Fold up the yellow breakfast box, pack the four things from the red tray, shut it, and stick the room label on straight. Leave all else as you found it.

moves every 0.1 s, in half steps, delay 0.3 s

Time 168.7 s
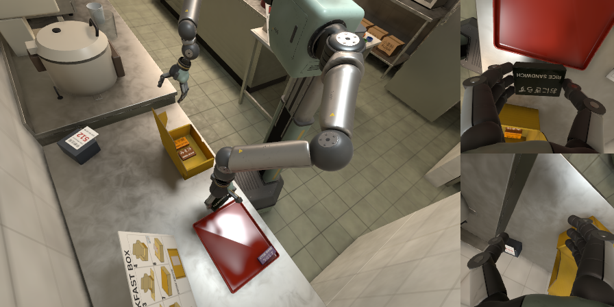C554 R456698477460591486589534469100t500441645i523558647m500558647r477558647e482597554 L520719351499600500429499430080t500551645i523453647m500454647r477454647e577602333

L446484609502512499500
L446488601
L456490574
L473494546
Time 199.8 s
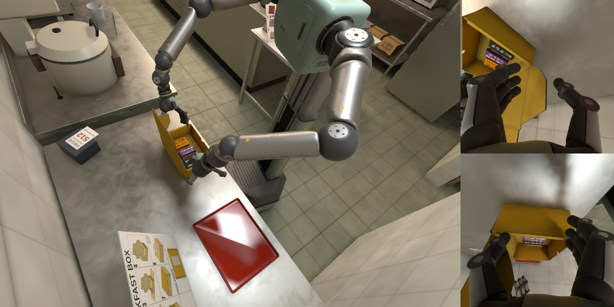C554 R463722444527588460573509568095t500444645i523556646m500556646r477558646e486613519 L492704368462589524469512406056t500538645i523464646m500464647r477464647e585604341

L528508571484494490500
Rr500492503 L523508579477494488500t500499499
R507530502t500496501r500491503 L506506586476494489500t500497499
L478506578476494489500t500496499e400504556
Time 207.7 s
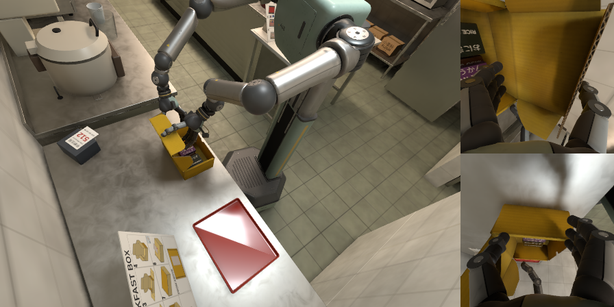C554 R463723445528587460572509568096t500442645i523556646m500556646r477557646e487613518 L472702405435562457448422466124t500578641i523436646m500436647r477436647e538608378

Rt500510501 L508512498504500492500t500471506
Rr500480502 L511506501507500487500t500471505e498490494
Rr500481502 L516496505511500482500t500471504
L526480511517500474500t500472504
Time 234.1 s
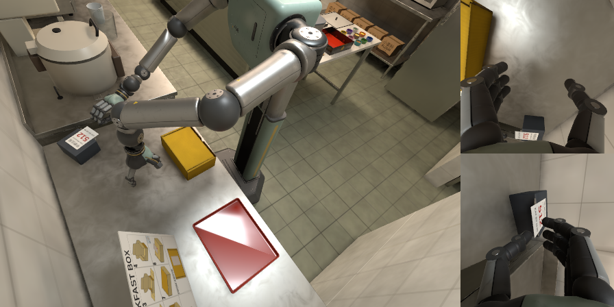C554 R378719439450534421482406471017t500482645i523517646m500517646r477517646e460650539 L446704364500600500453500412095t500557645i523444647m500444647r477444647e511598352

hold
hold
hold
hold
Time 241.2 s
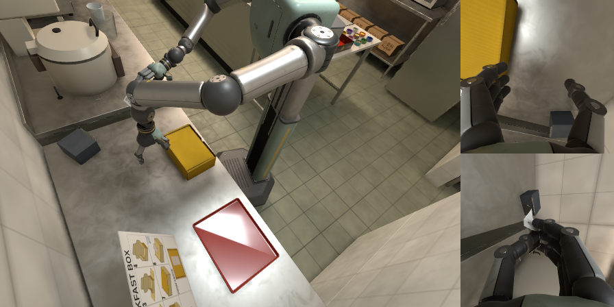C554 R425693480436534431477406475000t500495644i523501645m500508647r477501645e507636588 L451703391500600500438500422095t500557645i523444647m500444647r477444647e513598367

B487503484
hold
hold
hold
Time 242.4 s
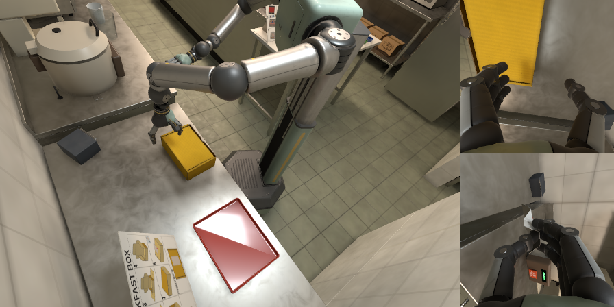C554 R447693503426534442473406479000t500494644i523501645m500507647r477501645e544636598 L459703412500600500427500432095t500557645i523444647m500444647r477444647e516598379

R525504438 L481506479491512511500
R531506417 L481506481491510511500
R535510405 L488502489
R535510399e487550439 L496500495499502503500
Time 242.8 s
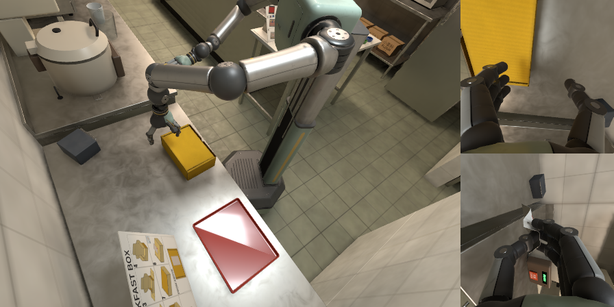C554 R447694500426534442473406479000t500494644i523500645m500507647r477501645e544638597 L456704410497600497424496435095t500557645i523444647m500444647r477444647e516598379

R537508396e487550433
R535508399500502500500e492550427
R537510398e496548421
R538508400e498544421
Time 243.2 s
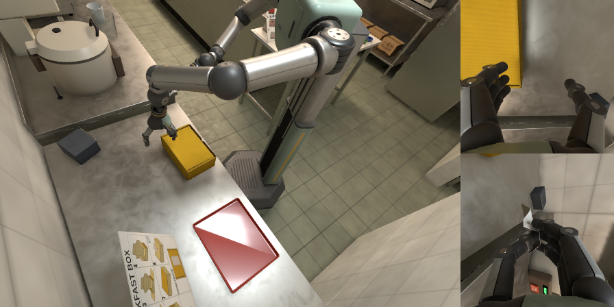C554 R454697480426534442473406479000t500494644i523500645m500507647r477501645e542648586 L453705408492599494422490439095t500557645i523444647m500444647r477444647e516598380

R538510400e499542416
R538510400e502538411
R543508403e508532412
R550506407e513528414
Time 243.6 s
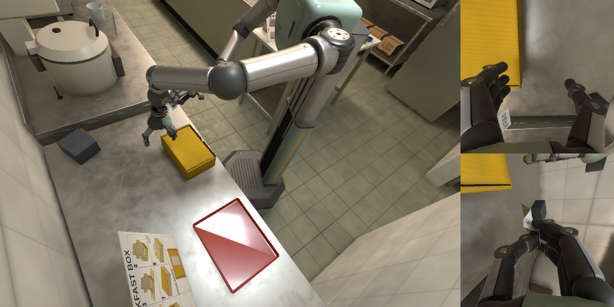C554 R460698460426534442473406479000t500494644i523500645m500507647r477501645e542659569 L453705407492599494422490439095t500557645i523444647m500444647r477444647e516598380

R558504419t500506498m500487494r500499500e516524424
R561502428
R549500449
R533500471
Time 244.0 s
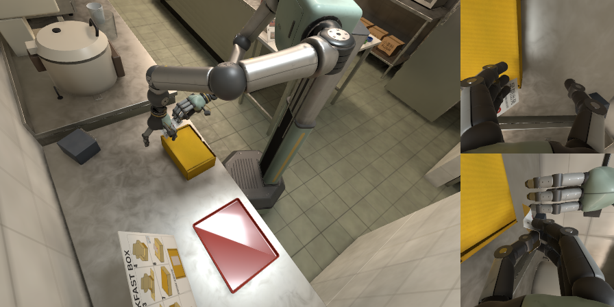C554 R470701436426534442473406479000t500494644i523500645m500507647r477501645e543666551 L453705407492599494422490439095t500557645i523444647m500444647r477444647e516598380

R517498486
hold
R503504503
R504510505
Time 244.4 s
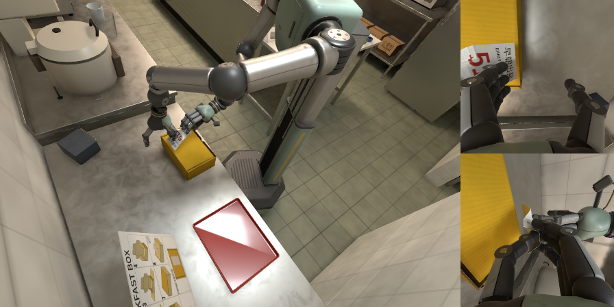C554 R481702424426534442473406479000t500494645i523500645m500507647r477500645e548670540 L453705407492599494422490439095t500557645i523444647m500444647r477444647e516598380

R508518506
R511524507
R514526510
R514526512
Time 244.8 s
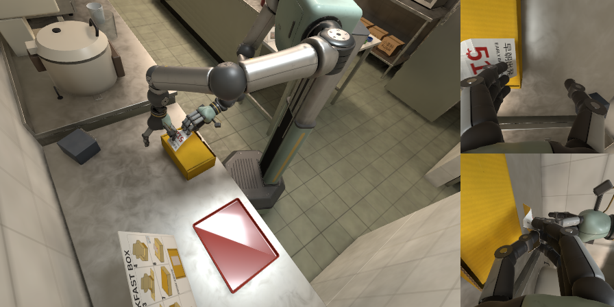C554 R481703423426534442473406479000t500494645i523500645m500507647r477500645e548670539 L453705407492599494422490439095t500557645i523444647m500444647r477444647e516598380

R515528514
R514524512
R512516511
R509510508
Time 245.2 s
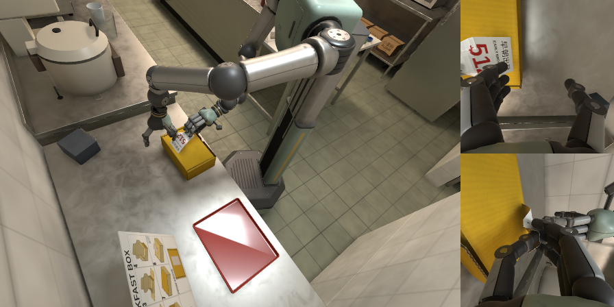C554 R484709425426534442473406479000t500494645i523500645m500507647r477500645e551671540 L453705407492599494422490439095t500557645i523444647m500444647r477444647e516598380

Re494498500
hold
hold
hold
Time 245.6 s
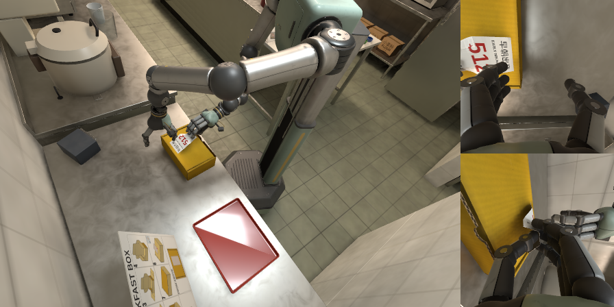C554 R486713427426534442473406479000t500494645i523500645m500507647r477500645e553671541 L453705407492599494422490439095t500557645i523444647m500444647r477444647e516598380

hold
hold
hold
R503498503 L503496503
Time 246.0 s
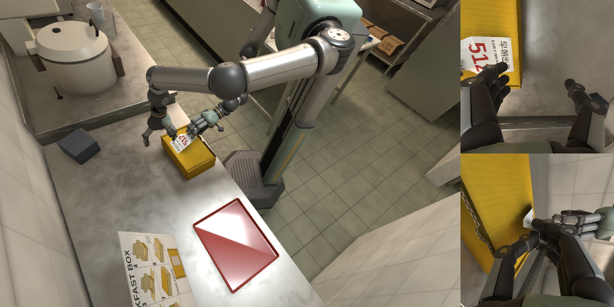C554 R486714427426534442473406479000t500494645i523500645m500507647r477500645e552671541 L453705407492599494422490439095t500557645i523444647m500444647r477444647e516598380

hold
hold
hold
R500498500 L505506494
L509516489
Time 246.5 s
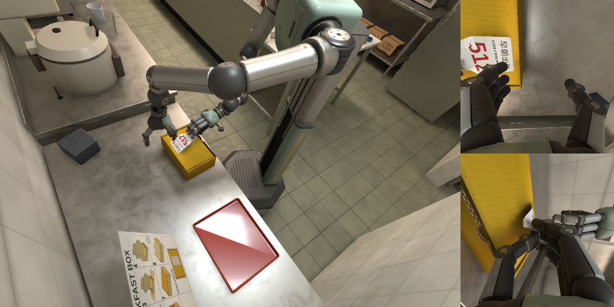C554 R486714427426534442473406479000t500494645i523500645m500507647r477500645e552671541 L453705407492599494422490439095t500557645i523444647m500444647r477444647e516598380

R499498498 L516528483
R499498498 L516536478
L512538486
L508536493
L504532501
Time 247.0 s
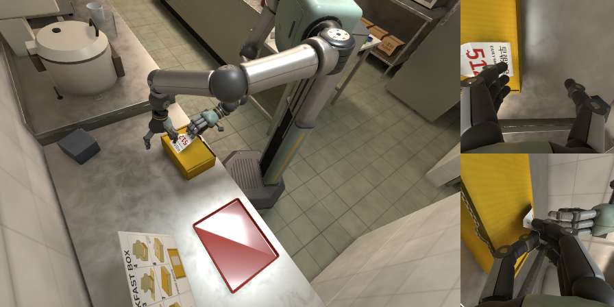C554 R486714427426534442473406479000t500494645i523500645m500507647r477500645e552671541 L455709405492599494422490439095t500557645i523444647m500444647r477444647e517600378

L503528503
L501520502
L503514501
L504512501
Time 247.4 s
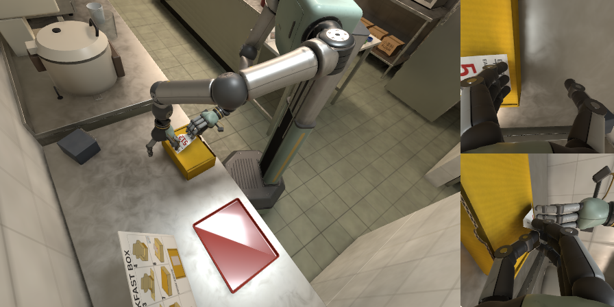C554 R486713427426534442473406479000t500494645i523500645m500507647r477500645e552671541 L456718402492599494422490439095t500557645i523444647m500444647r477444647e518605379

Li500501500r500501501
L507510502
L509510503r500502501
L513510507
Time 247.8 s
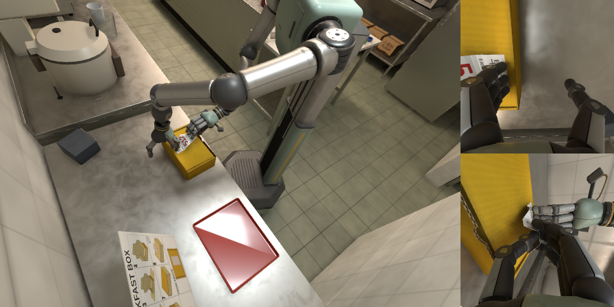C554 R486714427426534442473406479000t500493645i523500645m500507647r477500645e552671540 L456719403493600495421491439095t500557645i523443646m500444646r477443646e517606380

L516510510
L516510510
L513508507m500497501r500499501
hold
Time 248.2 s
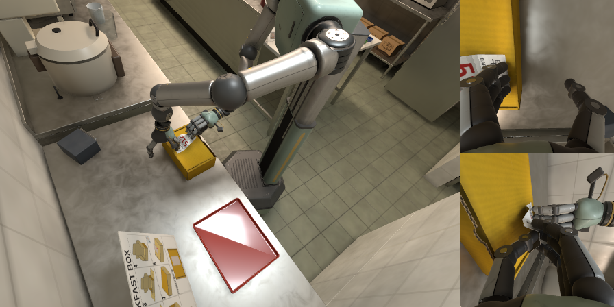C554 R485714427426534442473406479000t500493645i523500645m500507647r477500645e552671540 L457720403493600495421491439094t500557645i523445646m500446646r477445646e518606379

Lm500496500
Lr500497500
Lm500495500r500496500
Rt500506498i500499500m500490496r500499500
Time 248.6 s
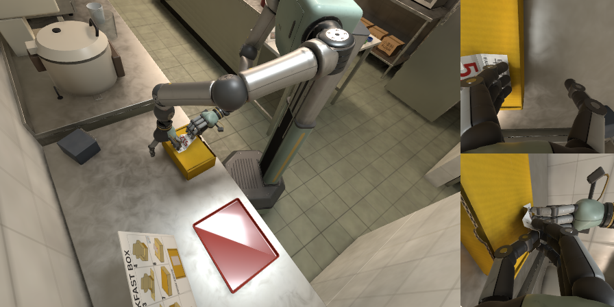C554 R486714427426534442473406479000t500493645i523500645m500507647r477500645e552671540 L458720404492600495422491439094t500558645i523445646m500446647r477447647e518606379

Rt500502499m500497499 L508510504m500495499r500495499
Rt500499500i500501500m500501500r500501500 Lm500494499
hold
Rt500499500i500502500m500501499r500502500 Lr500494500
Rt500499500i500502500r500502500 Li500499500m500494500
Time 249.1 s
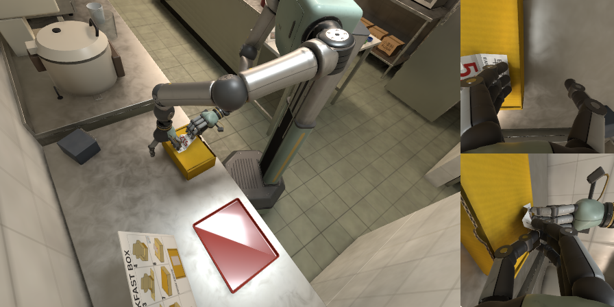C554 R486714427426534442473406479000t500493645i523500645m500507648r477500645e552671540 L458720404492600495422491439094t500558645i523445646m500446647r477446647e518606379

Rt500497499i500504500m500503499r500504500
Rt500493499i500508501m500506500r500509501
Rt500488499i500512501m500508500r500512501 Lm500501500
Rt500488499i500511501m500506500r500511501 Li500499501
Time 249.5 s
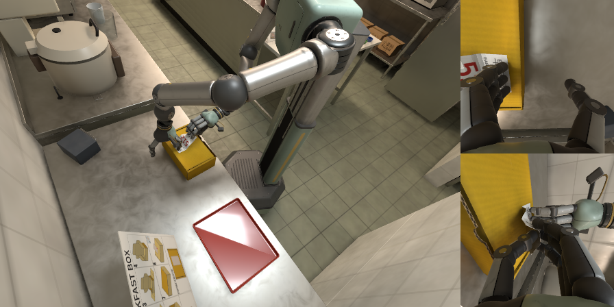C554 R486713427426534442473406479000t500492645i523502645m500509647r477501645e552671541 L458720404493600495422491439099t500558645i523445646m500441646r477444646e518607379

Rt500490500i500507501m500503500r500507501 Lm500502500
Ri500504501r500504501 Lm500503500
Lr500496500
Rt500499500 Li500498500m500502500
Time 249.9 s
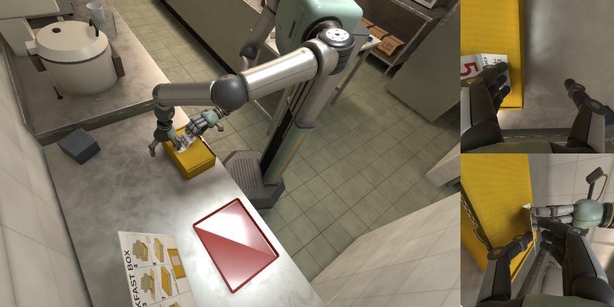C554 R486713427426534442473406479015t500483644i523512646m500515647r477512646e552671541 L458720404492600495422491439099t500557645i523445646m500440646r477444647e518607379

Rt500501500
Rt500502500
Rt500503500
R506498505t500503501
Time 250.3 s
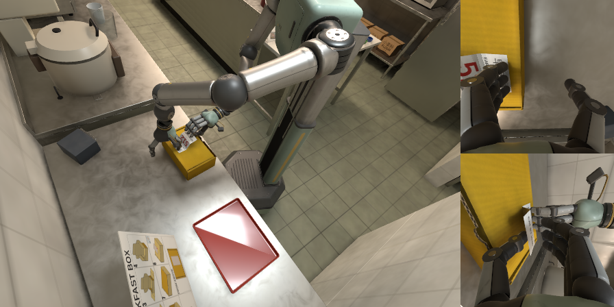C554 R486713427426534442473406479021t500477644i523515646m500516647r477515647e552671541 L458720404493600495422491439097t500557645i523445647m500443646r477443647e518607379

R512500511t500503501
R522502518t500503501 Li500498500r500497500
R531504526t500503500
R547510536
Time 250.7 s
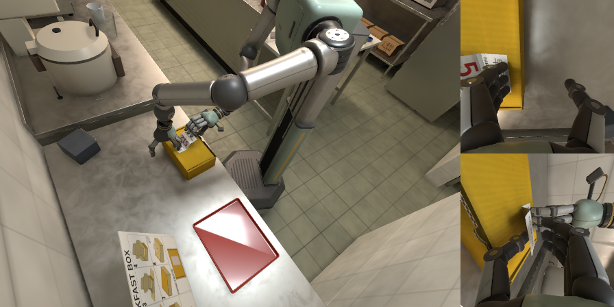C554 R486713427426534442473406479019t500479645i523516646m500516647r477516647e552671541 L458720404493600495422491439097t500558645i523444647m500443646r477443647e518607379

R555516543t500505498 Li500503501m500502501r500503501
R552532538t500505498 Li500505501m500503501r500507501
R536550527500502500500e518502505 L504506499i500505501r500507501
R516562512 L506508500i500505501m500503501r500507501
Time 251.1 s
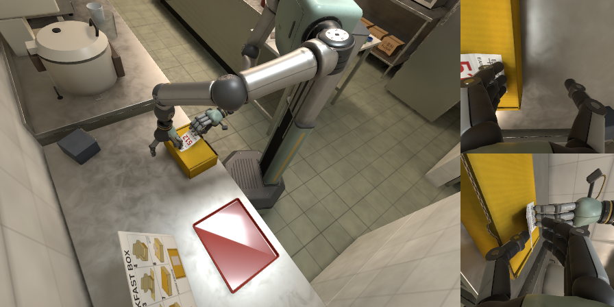C554 R492715432426534442473406479019t500479647i523516646m500516647r477516647e556672546 L459720405493600495421492439098t500558645i523439646m500442646r477436646e518607379

R501566502 L509508503i500505501r500506501
R495554497t500488505 L518508509r500505501
R492530494t500486505 L524508516i500503500r500504500
R495522497t500491503m500496499 L529508520m500498500
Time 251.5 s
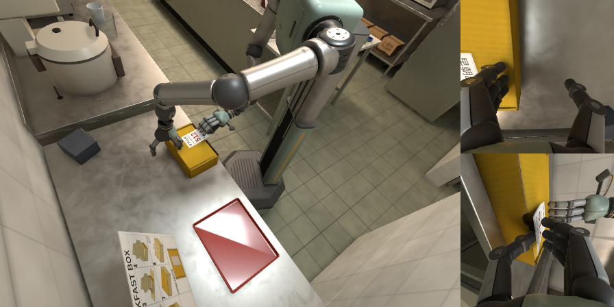C554 R500723438425533442474406480004t500494640i523516646m500516647r477516647e561672548 L459720405493600495421491439095t500558645i523442647m500445646r477442646e518607379

Rt500494502i500493499m500493498r500492498 L532508521i500497500m500497500r500498500
Rt500501500i500495498m500494498r500494498 L532508521m500494500r500497500
Rt500508498i500493498m500492498r500492498 L532508521i500496500m500493500r500496500
Rt500512496i500490497m500490497r500490497 L532508523m500492500r500496500
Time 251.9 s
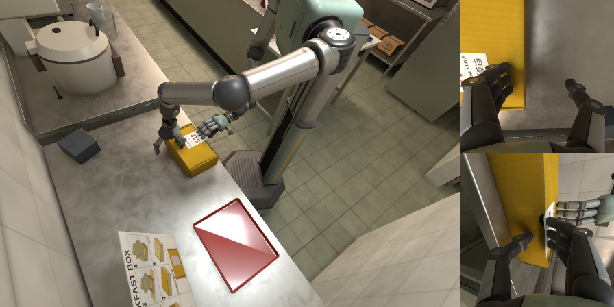C554 R500729437425532442474405480021t500484644i523522648m500522648r477523648e562673545 L462720408492600494422491439092t500558645i523448647m500448647r477449647e519607377

Rt500512495r500489497 L532506523i500495499m500491499r500495499
Rt500510496 L538508528m500489499r500491499e500500500
L541508529i500490499m500483498r500490499
Rt500505498 L532506521498502501500i500493499
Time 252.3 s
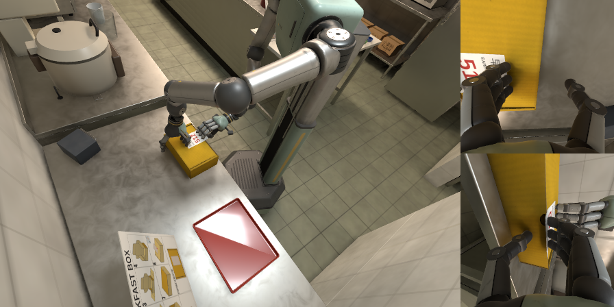C554 R500730437425532442474405480023t500483645i523524647m500524648r477524648e562673545 L468720412492599494422490438091t500558645i523449647m500449647r477449647e520607376

L527506519i500499500m500492499r500500501
L521504514i500502501m500499500r500501501
L515504508i500503501m500504501
Lm500506501r500497500
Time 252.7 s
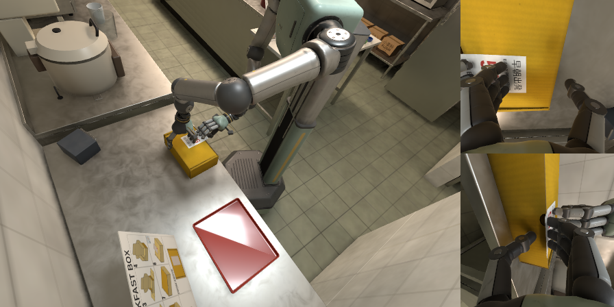C554 R500730437425532442474405480016t500489642i523523647m500524647r477524648e562673545 L475720417492600494422490439097t500558645i523442646m500443646r477442646e520607375

R498514501 L504504501i500501500
R506510506 L502498499r500494499
R516502516 L501490497r500493499
R523488533 L496474495
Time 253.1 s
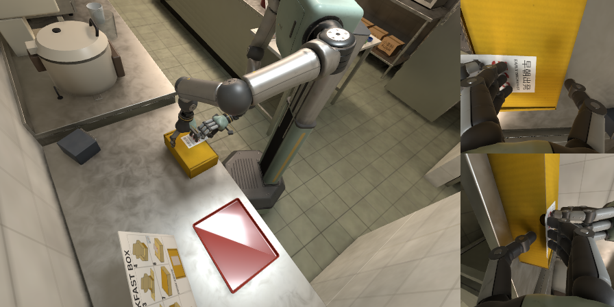C554 R500730437425533442474405480016t500490642i523523647m500524647r477524648e562673545 L478720420492600495421490439098t500557645i523443647m500441647r477448647e520607375

R526470549 L492458494
R513452555t500490504i500497500m500497500r500496500 L486442490r500501500
R498444553r500500501e482478562 L479432486r500502501
R491456538 L474430479
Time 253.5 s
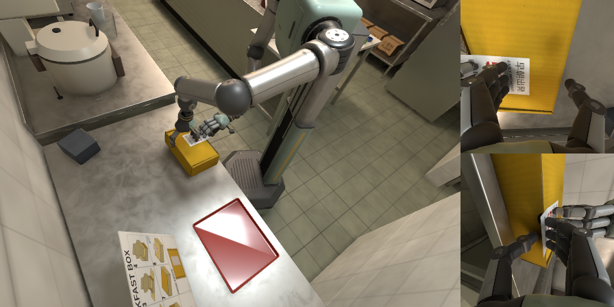C554 R502728440426534443473406479009t500492641i523519647m500519646r477519647e563673549 L477718419492600494421490439096t500558645i523444647m500444647r477442646e520606374

R493472523 L472434477r500502500
R497484509 L478450484
L488468489
L496484495
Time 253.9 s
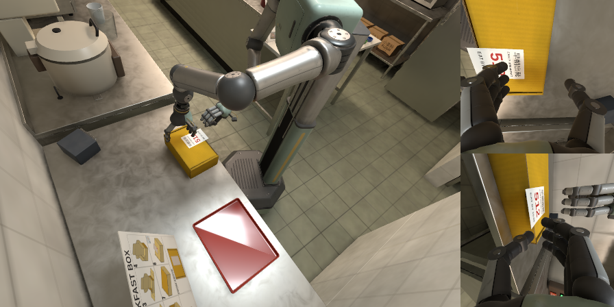C554 R503718451426534443473406479014t500485644i523516646m500516646r477515646e561669562 L473704415492599494421489439096t500557645i523444647m500444647r477443647e521598371

hold
hold
hold
hold
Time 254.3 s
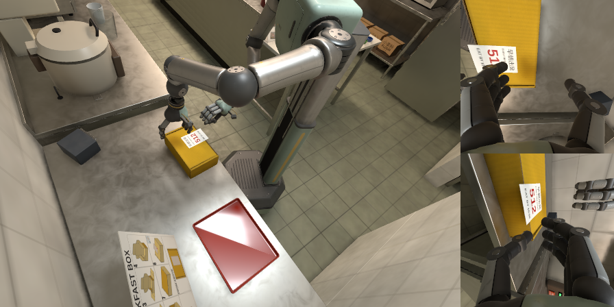C554 R502716452426534443473406479015t500483645i523516646m500516646r477516646e561668564 L469697413492599494421490439096t500558645i523444647m500444647r477444646e521593370

hold
R503504495t500498500i500502500m500502500r500502500 L513504494
R503508491t500496500i500503500m500503500r500503500 L526514488
R507514481t500497500i500503500r500503500 L542526479e518508476
R508520472 L557536469
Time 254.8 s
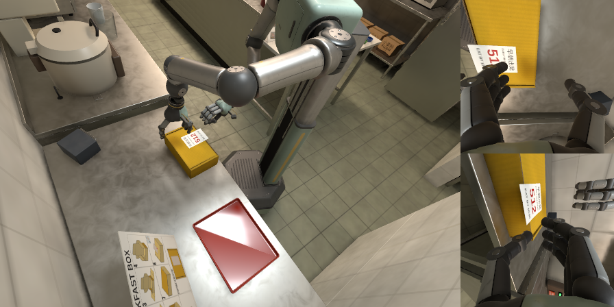C554 R502717452426534443473406479015t500483645i523516646m500516646r477516646e561668564 L469697413492599494421490439096t500558645i523444647m500444647r477444646e521593370

R510520465 L566542465
R509520468 L566544465
R505516477 L561542468
R505510488 L551540476500502500500
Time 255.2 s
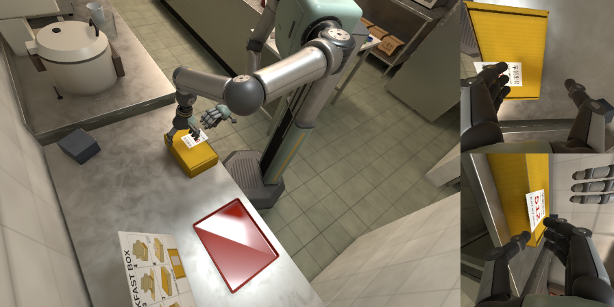C554 R503720447425534443473406479021t500480645i523519647m500519646r477518646e562670559 L479703407492599493421490439096t500558645i523444647m500444647r477444646e525595364

L531536486
R503500501 L515534495
L506530500
R501500502500502500500 L505528503
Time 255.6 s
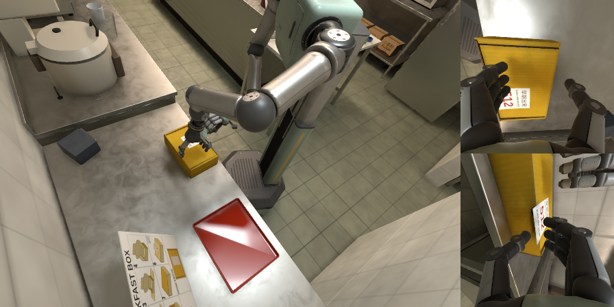C554 R504723442425534443473406479021t500480645i523519647m500519646r477519647e563672553 L491713400492599494421490440096t500558645i523444647m500444647r477444646e533600356

L501520502
L501512502
hold
hold
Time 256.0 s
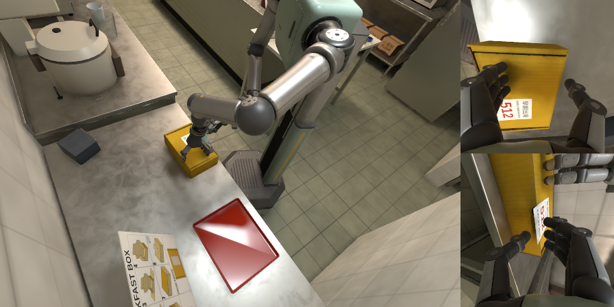C554 R504724442425534443473406479021t500480645i523519647m500519646r477519647e563672552 L492720400492599494421490440096t500558645i523444647m500444647r477444646e534604356

hold
R501498502
hold
hold
R501500497 Lr500499501
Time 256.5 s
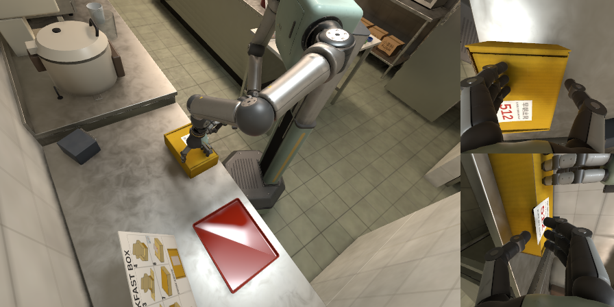C554 R504724442425534443473406479021t500480645i523519647m500519646r477519647e564672552 L492720400493600494421490440096t500558645i523444647m500444647r477444646e534605356

R500500492500498500500
R496500487
R493500483
R489500485 Lr500499500
R488500487
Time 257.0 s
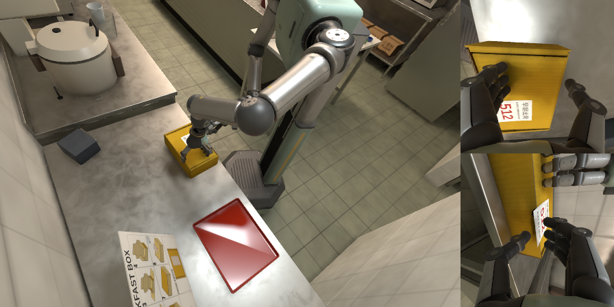C554 R504724441425534443473406479021t500480645i523519647m500519646r477519647e563672551 L492720400492600494421490440096t500558645i523444647m500444647r477444647e534605356

R489498493
R494498495
R497498499
hold
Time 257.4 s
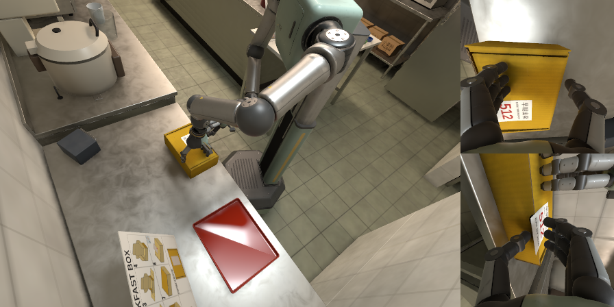C554 R501724438425534443473406479021t500480645i523519647m500519646r477519647e562673548 L492720400492600495421491440096t500558645i523444647m500444647r477444647e534605356

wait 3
Rt500502500i500498500m500499500r500498500 Lm500501500
Rt500505500i500495500m500495500r500495500
hold
Rt500505500i500495500m500495500r500495500
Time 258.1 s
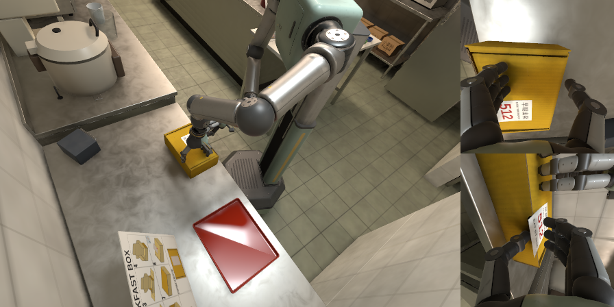C554 R500724437425534443473406479021t500480645i523519647m500519646r477519647e562673547 L492720400492600494421491440096t500558645i523444647m500444647r477444647e534605356

Rt500505500i500495500m500495500r500495500
Rt500505500i500495500m500495500r500495500
Rt500506500i500495500m500495500r500495500
Rt500506499i500495500m500495500r500495500
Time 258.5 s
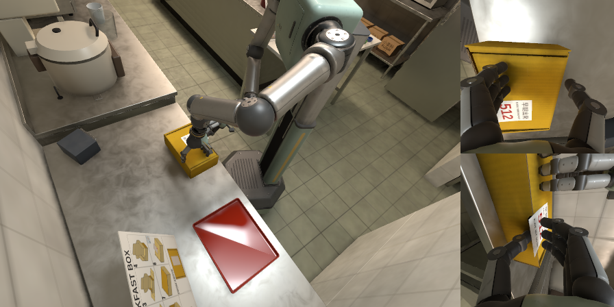C554 R500724437426534443473406479012t500484645i523514647m500514646r477513647e562673547 L492720400492600494421490440096t500558645i523444647m500444647r477444647e534605356

Rt500507499i500495500m500495500r500495500 Lr500498500
Rt500507499i500495500m500495500r500496500
Ri500497500r500497500
Rt500504498i500499499m500499499r500498499
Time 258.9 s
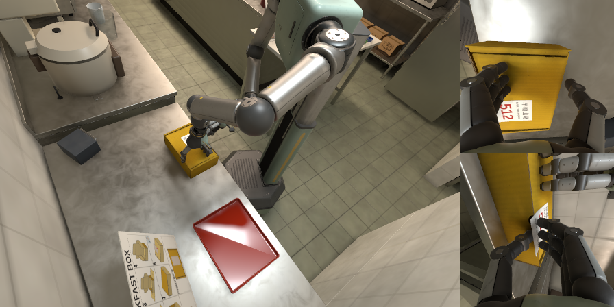C554 R501724437426535443473406479003t500487646i523508647m500508647r477508647e562673547 L492720400492600494421490440096t500558645i523444647m500444647r477444647e534605356

Rt500508496i500497498m500497498r500496498
Rt500512494i500496497m500495497r500495497
Ri500496498 Li500500499
R500496500r500495498
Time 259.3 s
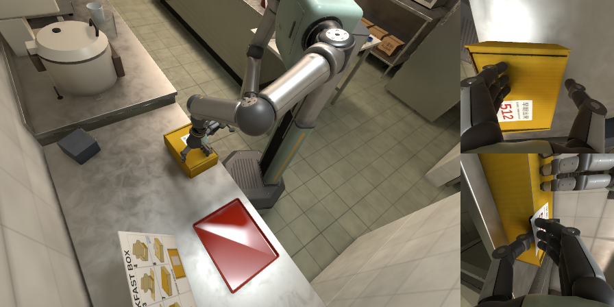C554 R501724437426535443473406479000t500489646i523505646m500506647r477506647e562673548 L492720400492600494421490440096t500558645i523444647m500444647r477444647e534605356

hold
Li500500501
Li500500501r500497500
hold
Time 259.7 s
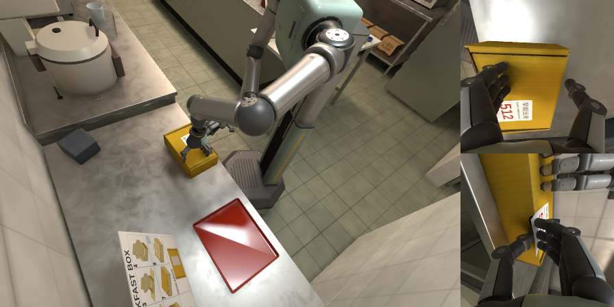C554 R501724437426535443473406478000t500489645i523504646m500505646r477505646e562673548 L492720400492600494421490440096t500558645i523444646m500444647r477444647e534605356

hold
hold
hold
hold
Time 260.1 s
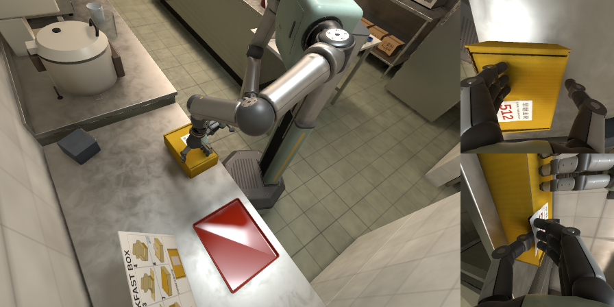C554 R501724437426535443473406479000t500490645i523503645m500505646r477505646e562673548 L492720400492600494421490440096t500558645i523444647m500444647r477445647e534605356

hold
R500496500
R500492500 Lr500496500
R500490500
R500488500
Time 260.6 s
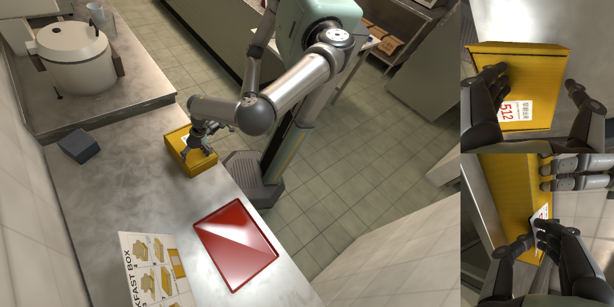C554 R501724437426535443473406479000t500490645i523503645m500505646r477505646e562673548 L492720400492600494421490440096t500558645i523444647m500444647r477445647e534605356

R500488500
R498486501
R498490501m500494498
R500490500t500507497m500493498r500498499e490498501 Li500501500
